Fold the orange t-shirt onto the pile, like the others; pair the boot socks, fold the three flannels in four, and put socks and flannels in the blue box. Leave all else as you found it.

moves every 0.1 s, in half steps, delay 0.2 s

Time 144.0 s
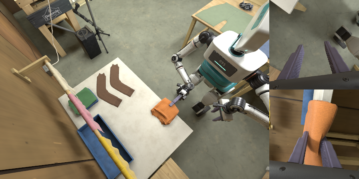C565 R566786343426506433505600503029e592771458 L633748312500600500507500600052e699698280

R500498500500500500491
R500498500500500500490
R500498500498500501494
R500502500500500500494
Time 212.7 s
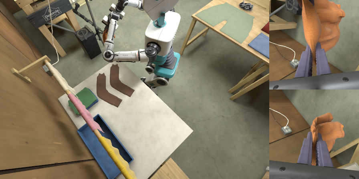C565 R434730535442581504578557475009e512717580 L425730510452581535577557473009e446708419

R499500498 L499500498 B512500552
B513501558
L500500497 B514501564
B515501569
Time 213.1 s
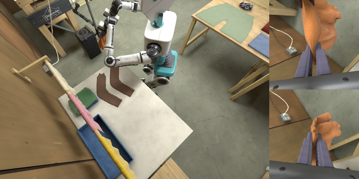C565 R422730519442581496581557485009e494717574 L417730493448581528580557483009e449708406

R500498497500498500500 B516501573
L500500500500498500500 B517501576
B517501579
R500500500 B518501581
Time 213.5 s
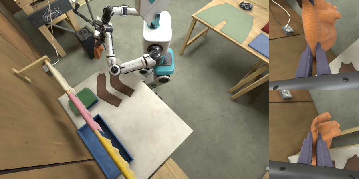C565 R407730487445581482582557505009e467717560 L408730461443581515582557502009e459708386

B518502581
B518502581
B517501580
B517501578
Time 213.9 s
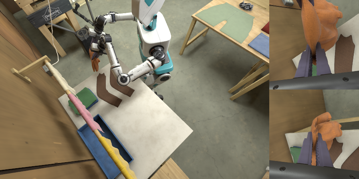C565 R399730451451581469578557525009e440717538 L407730426441581501579557523009e474708367

B516501575
B516501571
B515501567
B514501562
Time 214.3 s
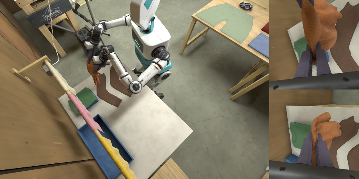C565 R401730417459581459570557543009e420717510 L414730394442581487571557541009e494708352

B512501555
B510500548
R500500503 L498500501 B509500541
B507500534
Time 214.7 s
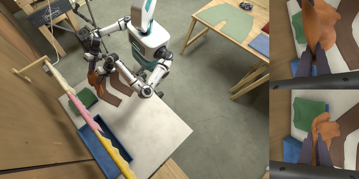C565 R407730390467581452561557555009e409717484 L425730371446581477563557553009e511708344

R498500501 L498500501 B506500526
B504500517
R498498504 L500498503500500500500 B502500508
hold
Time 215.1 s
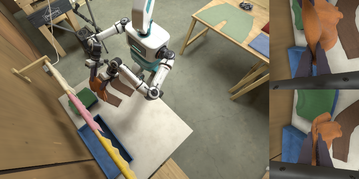C565 R412730379472581449556557560009e405717470 L431730360448581472558557558009e522708341

hold
hold
hold
hold
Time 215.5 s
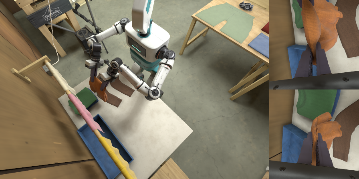C565 R413730377473581448555557561009e404717468 L432730359449581471557557559009e523708340

hold
hold
hold
hold
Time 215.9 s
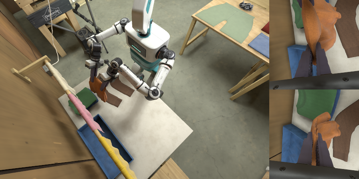C565 R413730377473581449555557561009e404717468 L432730359449581471557557559009e523708340

hold
hold
hold
hold
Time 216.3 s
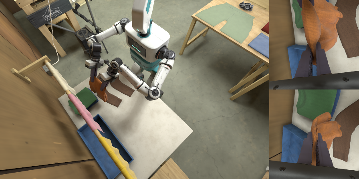C565 R413730377473581449555557561009e404717468 L432730359449581471557557559009e523708340

hold
hold
hold
hold
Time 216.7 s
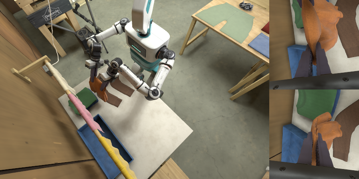C565 R413730377473581449555557561009e404717468 L432730359449581471557557559009e523708340

hold
hold
hold
hold
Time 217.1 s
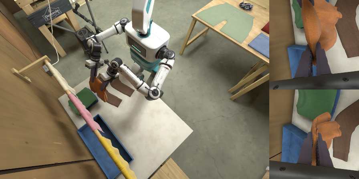C565 R413730377473581449555557561009e404717468 L432730359449581471557557559009e523708340

hold
hold
hold
R493500500498500501500 L493500500498500501500
R481500502495500504500 L481500502496500505500
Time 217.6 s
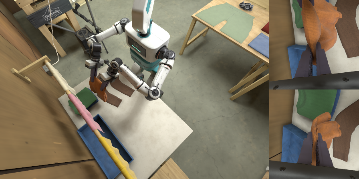C565 R413730377473581449555557561009e404717468 L432730359449581471557557559009e523708340

R465500503492500509500 L464500502492500509500
R453500500487500512500 L453500500487500512500
R447500499485500514500 L447498499485500514500
R446500498485500514500 L446500498486500515500
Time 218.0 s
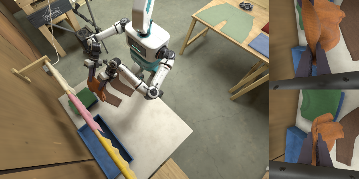C565 R407730378469577445553562557009e403719471 L427730359445577468555562556009e521709341

R448498497485502516500 L446500495486502515500
R448500494485502516500 L450498493485502516500
R450500490485500514500 L450498490485500516500
R452500489485500514500 L450500487486500515500
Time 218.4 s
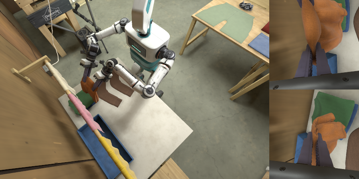C565 R396730377460567437546574549009e401722480 L415730358437567460548573548009e516710344

R452500486484502515500 L452502486485502514500
R454502482485502516500 L454502485484502515500
R454504482485500516500 L452502483485502516500
R451506481484500515500 L453504480485502516500
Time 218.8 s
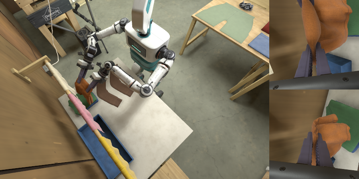C565 R385730374454555430538583540009e401727486 L404730355431555454540583539009e512712347

R452508479484502515500 L453506477485500516500
R453508477485502516500 L453510477485500516500
R456508475485500516500 L454510475485502516500
R455508473484500515500 L455510473485502516500
